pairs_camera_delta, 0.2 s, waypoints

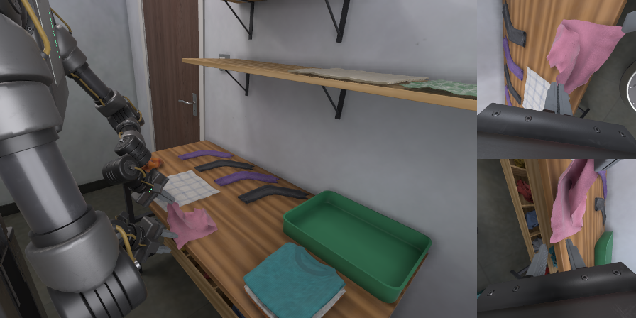R -207 251 759, 50 35 79, 46 -88 10, 36. L -232 138 857, 46 51 73, -58 79 -18, 2. Base. Camera 585, 5 -91 -41

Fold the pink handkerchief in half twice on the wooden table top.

R: position x=-1 y=+9 z=+3 rotation rx=+0.1 ry=+0.5 rz=+0.0 | L: position x=+0 y=+0 z=+0 grip=-2 | base forward=+0 left=+0 turn_left=+0.0
